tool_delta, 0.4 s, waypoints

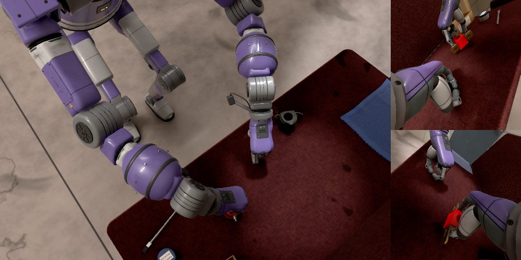R 42 947 244, 2 100 -8, 96 0 28, 24, tips 15 22 124, 15 76 125, 6 45 63, -10 43 56. L 125 979 417, 0 100 0, -8 0 100, 0, tips 18 -36 106, 20 -53 107, 6 -44 64, -10 -42 56. Camera 986, -5 89 46, 100 6 0

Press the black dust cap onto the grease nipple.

R508503474491504496485t501517496i502482497m500500500r500500500 L500495475507505505500t501492496i500508496m500500500r500501501
